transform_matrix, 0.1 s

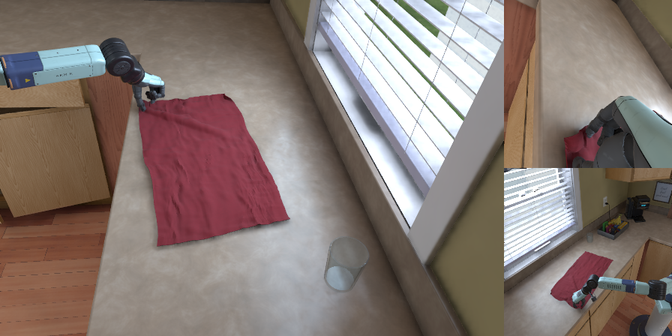R -167 739 929, -1 0 -100, -31 95 0, 15, tips 15 25 124, 15 67 125, 6 43 74, -10 40 66, -21 39 60. Camera 807 187 1614, -51 56 -65, 70 72 7
matrix: -0.950 -0.311 -0.005 -0.167 -0.311 0.950 -0.001 0.739 0.005 0.001 -1.000 0.929; gripper: 0.015; thumb: 0.015 0.025 0.124; index: 0.015 0.067 0.125; middle: 0.006 0.043 0.074; ring: -0.010 0.040 0.066; little: -0.021 0.039 0.060

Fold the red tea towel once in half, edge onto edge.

matrix: -0.950 -0.311 0.003 -0.167 -0.311 0.950 -0.001 0.739 -0.002 -0.002 -1.000 0.923; index: 0.016 0.069 0.125; middle: 0.006 0.043 0.075
